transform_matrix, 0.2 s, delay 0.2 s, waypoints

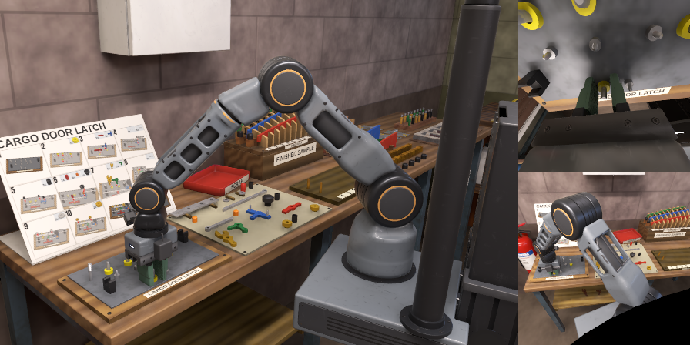R 480 243 22, 1 0 -100, -26 -97 0, 22. Base. Camera -83 941 562, 40 -86 -33, -90 -43 3
matrix: 0.967 -0.256 0.005 0.480 -0.256 -0.967 0.001 0.243 0.005 -0.003 -1.000 0.022; gripper: 0.022
base: 0.000 0.000 0.000

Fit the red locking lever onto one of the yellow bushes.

matrix: 0.965 -0.261 0.007 0.481 -0.261 -0.965 -0.006 0.241 0.008 0.004 -1.000 0.051
